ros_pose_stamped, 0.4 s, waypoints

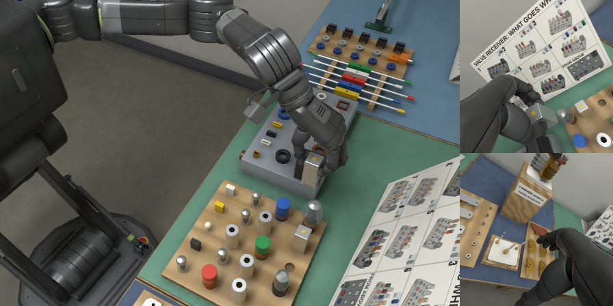R 444 -353 247, 0 0 -100, 98 -19 0, 96, tips 15 -12 123, 21 106 124, 4 106 125, -13 107 122, -28 104 102. L 643 222 204, 0 0 -100, -100 -9 0, 23, tips 14 -27 124, 23 -65 125, 6 -65 125, -10 -42 56, -22 -42 51. Base. Camera 773 -259 807, -35 54 -77, 84 54 -1
right_pose: {position: {x: 0.4436, y: -0.3532, z: 0.2469}, orientation: {x: -0.773, y: -0.635, z: -0.001, w: 0.002}}
right_gripper: {position: 0.0960}
right_thumb: {thumb_x: 0.0150, thumb_y: -0.0120, thumb_z: 0.1231}
right_index: {index_x: 0.0211, index_y: 0.1056, index_z: 0.1242}
right_middle: {middle_x: 0.0039, middle_y: 0.1062, middle_z: 0.1253}
right_ring: {ring_x: -0.0126, ring_y: 0.1067, ring_z: 0.1216}
right_little: {little_x: -0.0282, little_y: 0.1044, little_z: 0.1022}
left_pose: {position: {x: 0.6427, y: 0.2215, z: 0.2044}, orientation: {x: -0.739, y: 0.674, z: -0.002, w: 0.001}}
left_gripper: {position: 0.0225}
left_thumb: {thumb_x: 0.0143, thumb_y: -0.0275, thumb_z: 0.1241}
left_index: {index_x: 0.0235, index_y: -0.0645, index_z: 0.1254}
left_middle: {middle_x: 0.0060, middle_y: -0.0654, middle_z: 0.1247}
left_ring: {ring_x: -0.0104, ring_y: -0.0419, ring_z: 0.0560}
left_little: {little_x: -0.0220, little_y: -0.0419, little_z: 0.0508}
base: {forward: 0.0000, left: 0.0000, turn_left: 0.000}

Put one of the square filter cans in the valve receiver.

right_pose: {position: {x: 0.4438, y: -0.3524, z: 0.2475}, orientation: {x: -0.773, y: -0.635, z: -0.001, w: 0.001}}
left_pose: {position: {x: 0.6131, y: 0.3850, z: 0.2044}, orientation: {x: -0.739, y: 0.674, z: -0.002, w: 0.001}}
left_gripper: {position: 0.0076}
left_thumb: {thumb_x: 0.0168, thumb_y: -0.0497, thumb_z: 0.1171}
left_index: {index_x: 0.0218, index_y: -0.0518, index_z: 0.1215}
left_middle: {middle_x: 0.0055, middle_y: -0.0559, middle_z: 0.1210}
left_ring: {ring_x: -0.0107, ring_y: -0.0421, ring_z: 0.0558}
left_little: {little_x: -0.0216, little_y: -0.0419, little_z: 0.0507}
